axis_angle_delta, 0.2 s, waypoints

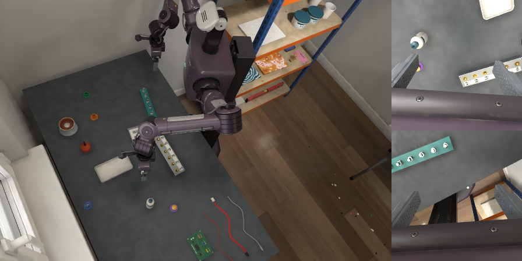R 286 -112 255, 0 0 -100, 0 -100 0, 110. L 368 467 244, 0 0 -100, 0 -100 0, 110. Base. Camera 425 948 1489, -22 -45 -87, -98 12 18

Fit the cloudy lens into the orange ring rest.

right position: 0.0 0.0 0.0; rotation: 0.54 -0.84 0.12 0.1
left position: 0.0 0.0 0.0; rotation: 0.62 -0.78 0.12 0.1
base: -0.3 0.6 -7.1
